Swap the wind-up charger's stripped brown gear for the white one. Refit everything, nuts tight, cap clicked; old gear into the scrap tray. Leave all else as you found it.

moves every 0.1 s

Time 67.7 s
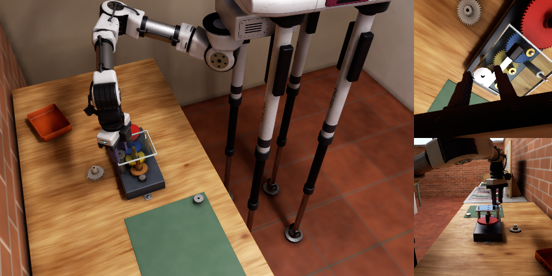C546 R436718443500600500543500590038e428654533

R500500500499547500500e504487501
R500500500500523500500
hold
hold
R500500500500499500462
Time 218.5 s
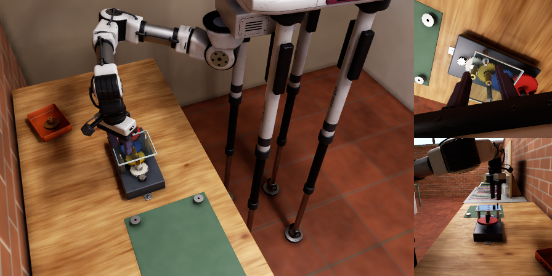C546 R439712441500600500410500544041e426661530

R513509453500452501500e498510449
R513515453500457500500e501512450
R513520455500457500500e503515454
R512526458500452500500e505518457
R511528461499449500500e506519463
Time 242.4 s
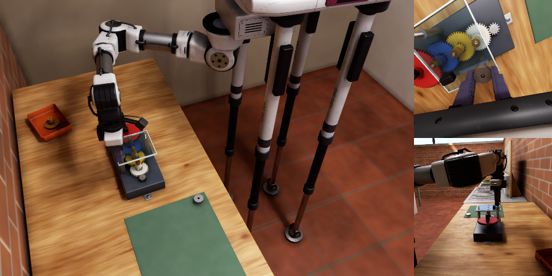C546 R436719443500600500504500400027e425671532

R500499500500563500500e500491501
R500500500500563500500e501489500
R500500500499563500500
R500500500499563500500e501493502
R500500499499562500500e501490501
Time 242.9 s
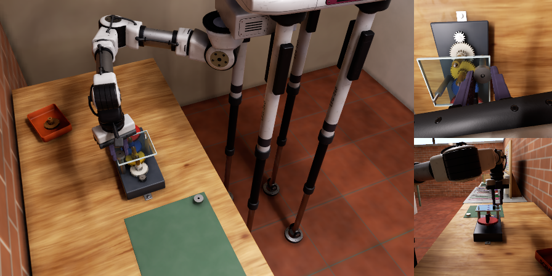C546 R436719444500600500411500454027e425666533

R499500499499562500500
R499500499499563500500e502489500
R499500499499563500500
R499500499499563500500e502488501
R499500499499563500500
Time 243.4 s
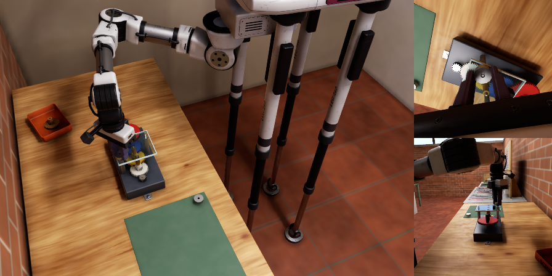C546 R436719444500600501420500560027e426661533

R499500499499563500500e502489502
R498500499499562500500
R498500499499562501500e503487502
R498500499499563501500
R498500500499563501500e504484501
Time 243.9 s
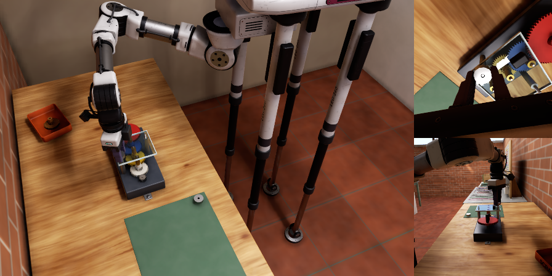C546 R436719443501600501520499598027e427655533

R498500500499563501500
R498500500499563501500e505483501
R498500500499558501511
R499500501499537501500
R499500501500515501500
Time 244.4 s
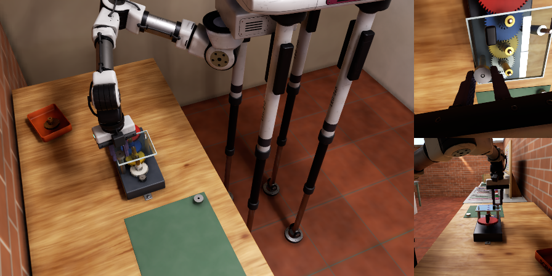C546 R436719443501600500589499546027e429649532

hold
hold
hold
hold
hold
R500500500500475500500e499503500
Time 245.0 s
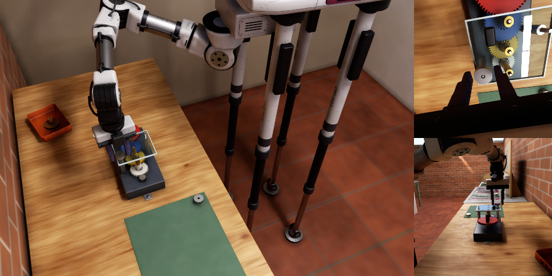C546 R436719444500600500589500545038e429648532

R500500500500450500500
R500500500500438500500e496514501
R499500500500438500500
R499500500500438500500e496515502
R500500500500438500500
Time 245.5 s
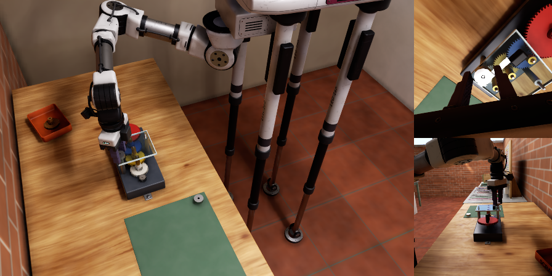C546 R436719443500600500509500600038e427655533

R500500500500437501500e497513500
R500500499500437501500
R500499500501438501500e498510500
R500500500501438500500e498510499
R500500500501437500500
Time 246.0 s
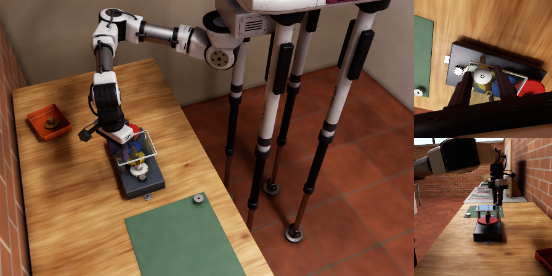C546 R436719444500600500414500551038e426662533

R500500500500437500500e499508499
R500500500500438501500
R500500500500438501500e499508500
R500500500500438500500
R499500500501438500500e499507499
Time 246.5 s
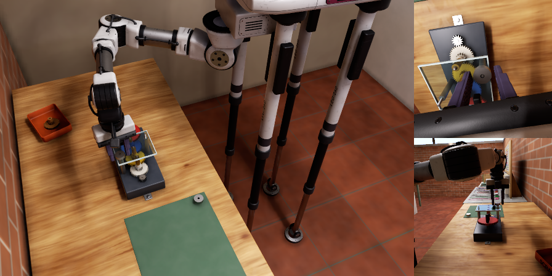C546 R436719443500600500417500444038e425667533

R500500500501437501500
R500500500500437501500e500505499
R500500500500437500500
R499500500500438500500e499507501
R500500500500438501500
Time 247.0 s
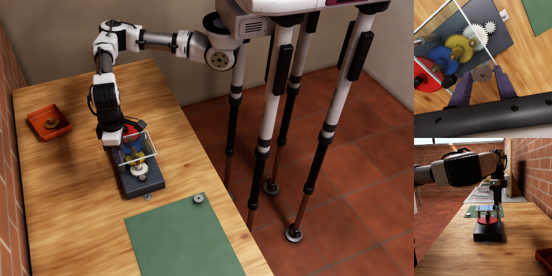C546 R436718443500600500515500401038e425671532

R501501501500438501500
R501501500501437500500e500505498
R499500499501441500500
R499499500500463501500
R500499500499486500500
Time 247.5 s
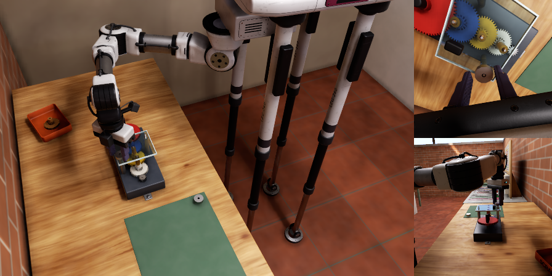C546 R436719443500600500591500458038e425673532

hold
R500501500500500500500
R500500500500500500462
hold
hold
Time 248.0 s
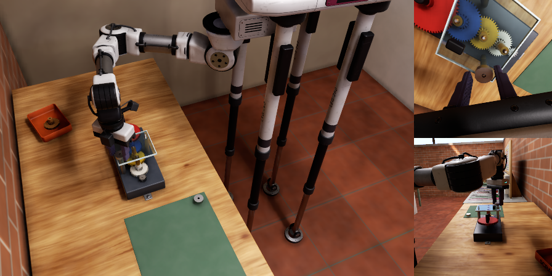C546 R436719443500600500592500460038e425674532

hold
hold
hold
R499500501501504500500
R499500501500524500500
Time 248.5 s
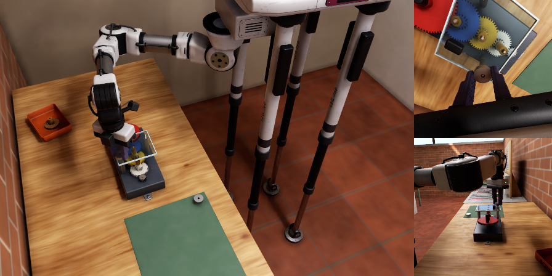C546 R436719443500600500591500459028e425674532

R499500501500547500500e500496502
R499500501500559500500e501491500
R499500501500561500500
R499500501500561500500e501493500
R499500501500561500500
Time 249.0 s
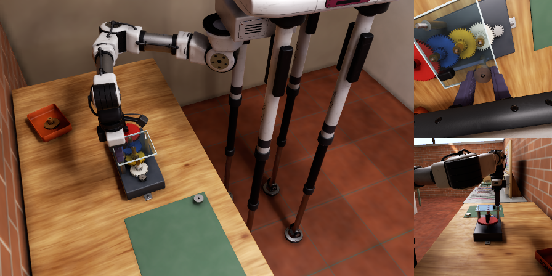C546 R436719443500600500518500402027e425671532

R500500500500561499500e500493501
R500500500500561499500
R500500500499561500500e501491502
R500500500499560500500e502489501
R499500500499560500500
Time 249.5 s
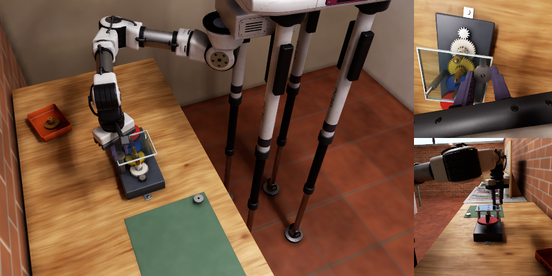C546 R436719444500600500421500438027e425667533

R499500499499560500500e501492502
R499501499499561500500e501491502
R499501499499561500500e502488501
R499501499499561500500
R499501499499560500500e502490502
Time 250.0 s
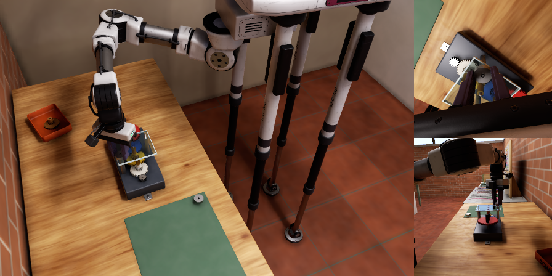C546 R436719444500600501409500541027e426662533

R499501499499560500500
R499501499499561500500e503487501
R498501499499561500500
R498501499499560500500e503487502
R498501499499557501500
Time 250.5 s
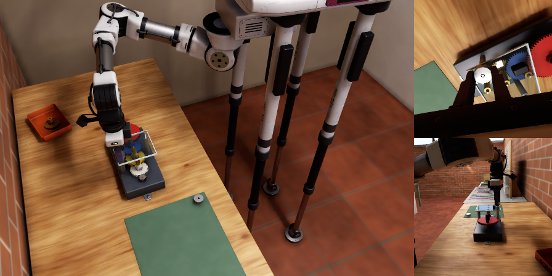C546 R436719443501600501494499600027e427655533

R498501500499553501500e504486501
R498501500499548501500
R498501500499543501500
R499501500499536501500e503491501
R499501500499528501500
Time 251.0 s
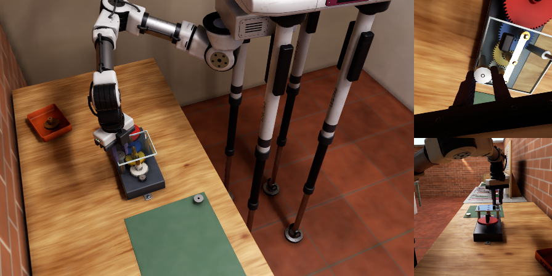C546 R436719443500600500567500574027e429650532

R499501500500517500500
R499501500500508500500
hold
hold
R499501500500502500513
hold
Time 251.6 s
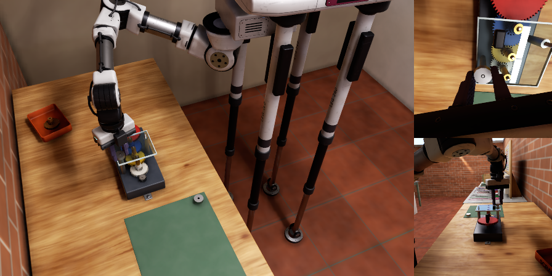C546 R436719443500600500577500564028e429649533

hold
hold
hold
hold
R501499500
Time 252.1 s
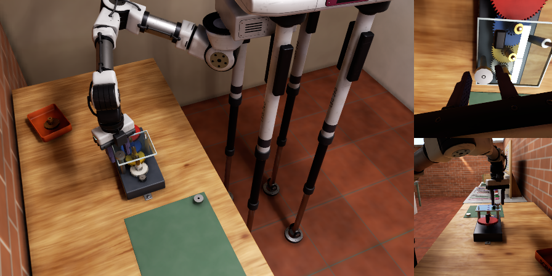C546 R436719444500600500578500563041e429649533

R501494500
R502488500500497501500
R507484497500480501500e501495498
R516484495500460500500e499501494
R527490491500448500500e497507488
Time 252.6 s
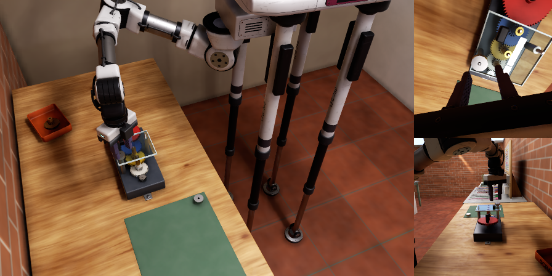C546 R439713442500600500557500582041e429648532

R535498488500445500500e495511482
R539504486500444500500e495512477
R539507486501444500500e495514474
R540509487501444500500e496515472
R540510486500444500500e497515470
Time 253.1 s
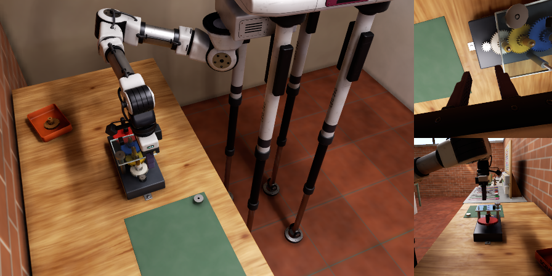C546 R461715435500600500452500588041e427654520

R539512486500444500500e498516469
R538514487500444500500e500517468
R537516487500444500500e502516467
R536517488500444500500e504517466
R537518488500444500500e505518466
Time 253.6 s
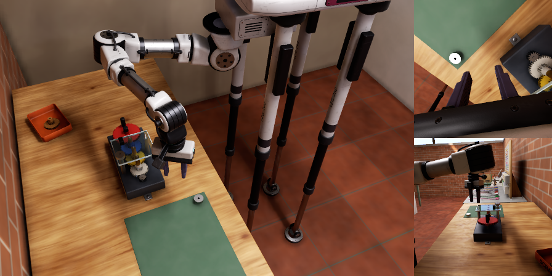C546 R480723428500600500400500506041e427662503

R536519488500444500500e507518466
R533519488500444500500e509515467
R528520490500447500500e509514472
R520520493499456500500e506512482
R512519496499467500500
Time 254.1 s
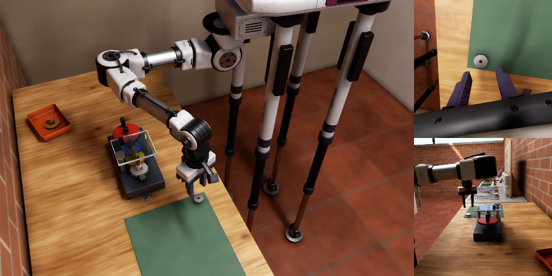C546 R494733423500600500429500429041e431670488

R505511498500482500500
hold
hold
hold
R500514501e498504502
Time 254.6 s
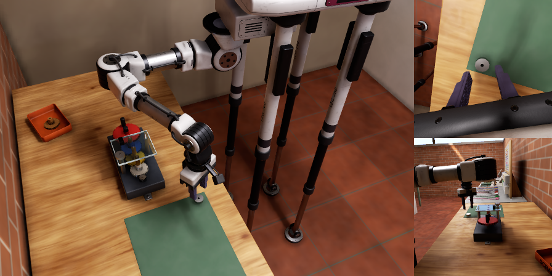C546 R495736423500600500441500419041e432672486

R501527502e499511500
R501529501e499513499
R500521500
R500512500
hold
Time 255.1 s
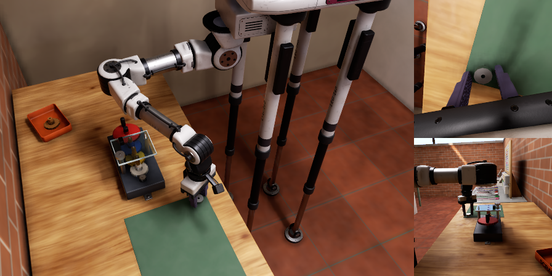C546 R495747423500600500441500419041e432677486

hold
R500500500500500500460
hold
hold
hold
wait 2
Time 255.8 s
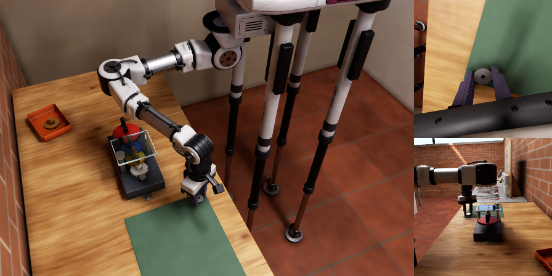C546 R495747423500600500441500419028e432677486

hold
hold
R496485504500490500500
R492471508500478500500
R483463517499466500500e491479526
R474464525500457501500e488478538
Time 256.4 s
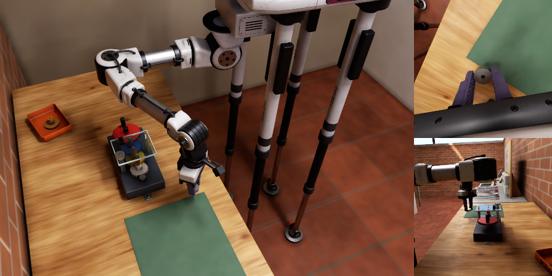C546 R491735428500600499474499403028e430672492

R469464530500453501500e488483546
R468465530501452500500e490488548
R467466531501452501500e493491548
R467468532501452501500e495495549
R466472534501452501500e497501551
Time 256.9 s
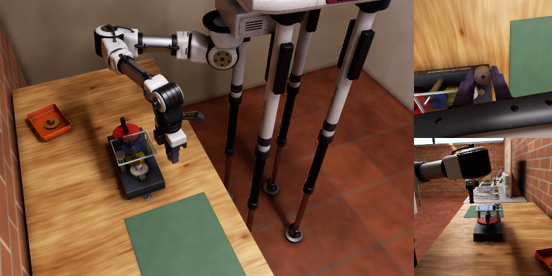C546 R474717444500600500556500417028e425666517

R463477536501452500500e500506554
R461483537501452500500e504505555
R461487537501452501500e508498556
R467494532500454501500e509503549
R473501526500459501500e508513537
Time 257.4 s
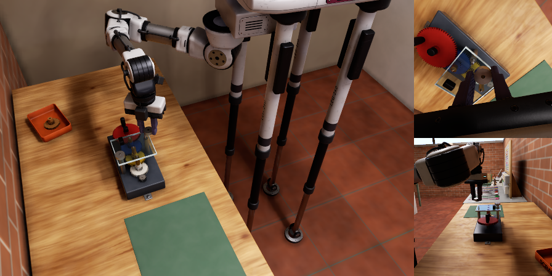C546 R455711462500600499599500487028e427668545

R484509515501473500500e505514519
R494512506501487500500
R499508501501495500500
R500502499
hold
